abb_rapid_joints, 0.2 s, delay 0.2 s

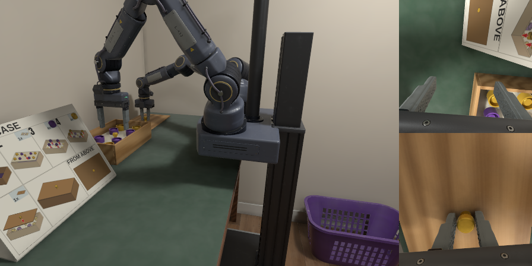R joints 25 80 12 26 -33 69 -104, 647 -420 28, -1 0 -100, -100 -2 1, 28. L joints 4 32 5 106 -31 47 -66, 452 223 186, 0 0 -100, 100 3 0, 85. Torso joints 585. Base. Camera -73 1022 464, 23 -92 -32, -97 -25 2
T_ROB_R: MoveAbsJ [24.9,79.7,12.2,26.0,-32.9,69.3,-104.4], vmax, fine, tool0;
T_ROB_R: g_MoveTo 27.9;
T_ROB_L: MoveAbsJ [4.0,31.7,4.7,105.6,-31.4,47.3,-66.1], vmax, fine, tool0;
T_ROB_L: g_MoveTo 85.0;
Set_torso [584.7];
Set_base [0.0,0.0,0.0];

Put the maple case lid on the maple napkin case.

T_ROB_R: MoveAbsJ [24.9,80.0,12.3,25.5,-32.9,69.7,-104.6], vmax, fine, tool0;
T_ROB_R: g_MoveTo 21.9;
Set_base [0.2,0.0,0.0];
